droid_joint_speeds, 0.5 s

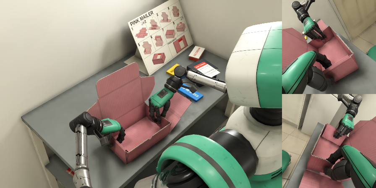R joints 29 32 -31 83 84 -78 -62, 448 -122 55, -11 17 -98, 13 98 15, 1, tips 15 37 125, 24 52 126, 6 54 126, -10 40 66, -22 39 60. L joints 44 35 -53 79 90 -69 -65, 473 98 57, -2 -7 -100, 0 100 -7, 23, tips 12 -29 123, 23 -67 125, 7 -67 125, -10 -43 56, -22 -42 51. Torso joints 378. Base. Camera -145 510 983, 55 -49 -67, -66 -75 0

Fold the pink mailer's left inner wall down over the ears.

[0.14, -0.12, -0.06, -0.32, 0.04, -0.13, -0.02, 1.00, 0.008, 0.050, -0.026, -0.008, -0.023, -0.012, -0.002, -0.019, -0.013, 0.001, 0.000, -0.011, -0.001, -0.001, -0.006, 0.01, -0.02, 0.00, -0.03, 0.00, -0.01, -0.01, 1.00, 0.006, -0.021, -0.004, -0.001, 0.012, -0.003, -0.003, 0.014, -0.006, 0.000, 0.003, 0.007, 0.003, 0.004, 0.009, 0.000, 0.000, 0.000, 0.000]
